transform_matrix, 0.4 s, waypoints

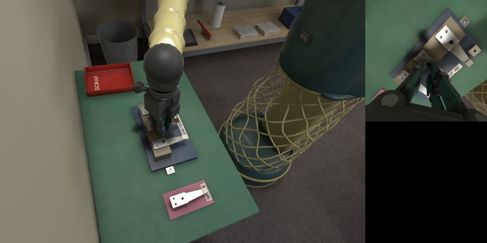R 789 180 72, 0 0 -100, -87 -50 0, 14. Camera 891 522 605, -26 -52 -81, -95 30 11
matrix: 0.497 -0.868 0.002 0.789 -0.868 -0.497 0.003 0.180 -0.001 -0.004 -1.000 0.072; gripper: 0.014

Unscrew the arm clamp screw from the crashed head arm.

matrix: 0.496 -0.868 0.006 0.789 -0.868 -0.496 -0.005 0.181 0.007 -0.003 -1.000 0.072; gripper: 0.007
